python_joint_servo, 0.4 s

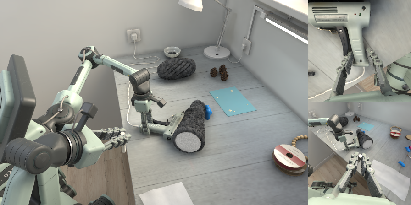R joints 92 10 -46 106 -86 78 29, 393 189 286, 4 82 -57, 95 -20 -23, 9. L joints 71 120 -57 132 -74 92 35, 280 459 29, 7 2 -100, 32 -95 0, 43. Torso joints 172. Camera 687 -90 718, -43 64 -64, 84 53 -4
right.servo_j([1.605, 0.167, -0.800, 1.851, -1.508, 1.363, 0.501])
right.gripper.move(0.009)
left.servo_j([1.234, 2.086, -0.987, 2.298, -1.294, 1.609, 0.605])
left.gripper.move(0.043)
torso.move(0.172)

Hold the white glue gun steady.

right.gripper.move(0.000)
left.gripper.move(0.003)
